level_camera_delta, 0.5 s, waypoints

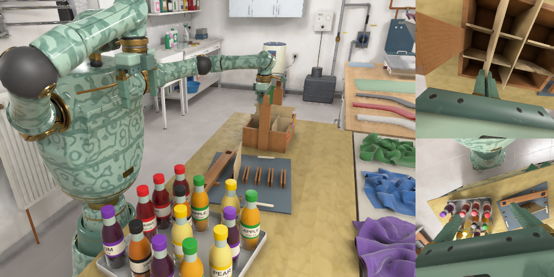R -184 233 772, 0 100 0, 42 0 91, 110. L 245 453 1315, 0 100 0, -40 0 -92, 3. Base. Camera 1440, -1 42 91, 100 2 0

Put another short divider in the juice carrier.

R500500500 L500537500500500500497
